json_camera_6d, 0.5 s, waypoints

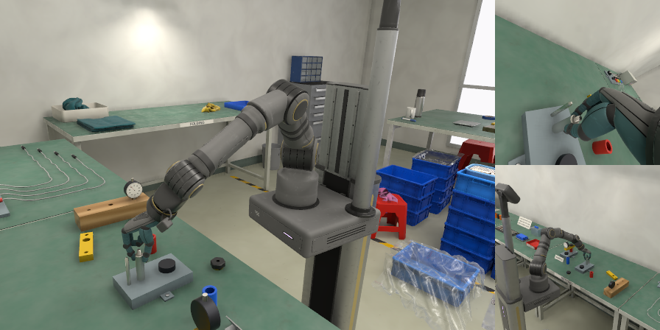R -238 200 757, -3 95 31, -97 -10 20, 6, tips 13 26 105, 14 51 106, 5 38 58. Base. Camera 1324, 3 -95 -32
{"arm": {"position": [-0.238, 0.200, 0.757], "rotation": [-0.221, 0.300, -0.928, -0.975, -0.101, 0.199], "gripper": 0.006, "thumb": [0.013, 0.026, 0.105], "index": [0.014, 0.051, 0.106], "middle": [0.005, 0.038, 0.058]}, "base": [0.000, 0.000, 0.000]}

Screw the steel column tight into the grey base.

{"arm": {"position": [-0.238, 0.200, 0.756], "rotation": [-0.221, 0.299, -0.928, -0.975, -0.101, 0.199], "gripper": 0.011, "thumb": [0.005, 0.024, 0.105], "index": [0.021, 0.054, 0.106], "middle": [0.005, 0.038, 0.057]}, "base": [0.000, 0.000, 0.000]}
